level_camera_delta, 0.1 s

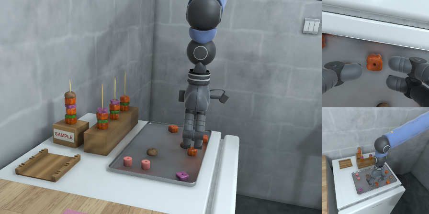R 114 376 845, 0 100 0, -15 0 -99, 34, tips 0 -29 159, 15 27 160, -15 27 160. Base. Camera 419, 2 31 95, 100 -6 0

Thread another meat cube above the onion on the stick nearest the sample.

R500503500500500500499t500500500i500500500m500500500 B500500500
